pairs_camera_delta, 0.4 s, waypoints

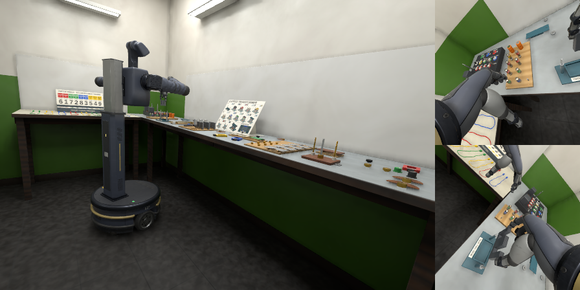R -556 -461 2044, -8 98 20, -71 -19 68, 54, tips 15 -1 124, 16 93 126, 6 45 63, -10 43 56, -22 41 51. L -779 -484 2119, -8 98 19, -41 14 -90, 96, tips 15 12 123, 21 -106 124, 4 -106 125, -13 -107 122, -28 -104 102. Base. Camera 1025, 8 -98 -19

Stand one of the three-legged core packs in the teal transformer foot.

R: position x=-5 y=+37 z=+8 rotation rx=+1.1 ry=-0.4 rz=+0.3 grip=-16 thumb thumb_x=+1 thumb_y=+17 thumb_z=+1 index index_x=+0 index_y=-16 index_z=+0 middle middle_x=+0 middle_y=+0 middle_z=+0 ring ring_x=+0 ring_y=+0 ring_z=+0 little little_x=+1 little_y=+0 little_z=+0 | L: position x=+0 y=+0 z=-1 rotation rx=+0.0 ry=+0.0 rz=-0.1
